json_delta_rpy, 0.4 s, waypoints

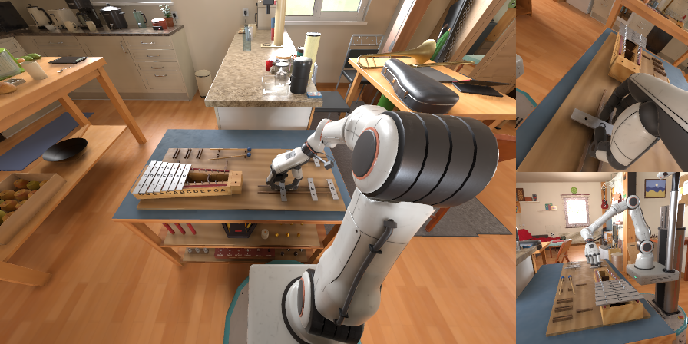R 460 53 750, -16 2 -99, 5 100 1, 5, tips 25 47 154, 26 84 156, 9 61 102, -14 57 91, -30 56 81. Base. Head 0 48. Camera 20 156 1349, 67 0 -74, 0 -100 0

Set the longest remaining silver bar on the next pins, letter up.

{"arm": {"position": {"x": 0.6, "y": 0.2, "z": 3.6}, "grip": 0.00, "thumb": {"thumb_x": 0.9, "thumb_y": 12.0, "thumb_z": -4.9}, "index": {"index_x": 1.6, "index_y": -11.3, "index_z": -5.2}, "middle": {"middle_x": 0.0, "middle_y": -0.1, "middle_z": -6.8}, "ring": {"ring_x": 0.1, "ring_y": 0.5, "ring_z": -6.2}, "little": {"little_x": 0.7, "little_y": 1.6, "little_z": -5.0}}, "base": {"forward": 0.0, "left": -0.1, "turn_left": 0.0}, "head": {"pan": 0.1, "tilt": 0.1}}
